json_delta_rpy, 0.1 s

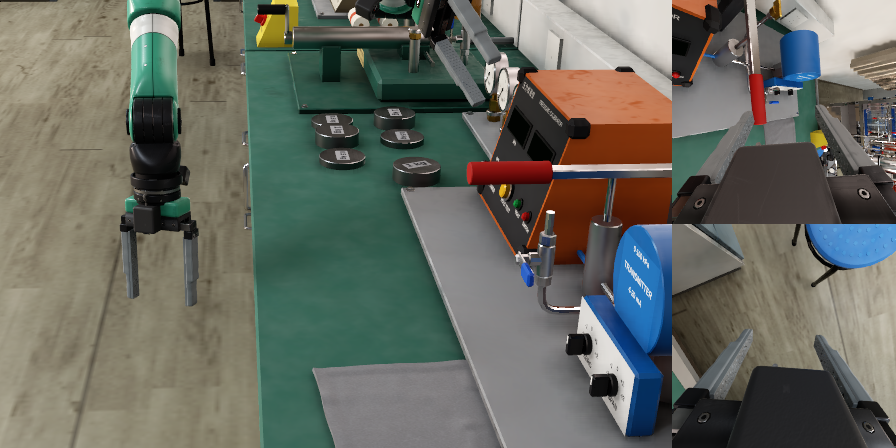R 402 -197 746, 13 0 -99, -43 -90 -6, 80. L 518 207 1087, 71 37 -60, 64 -1 77, 80. Camera 1690 -106 1419, -91 11 -41, 11 99 2

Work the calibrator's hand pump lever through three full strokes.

{"right": {"position": {"x": 0.3, "y": 0.2, "z": -10.5}}}
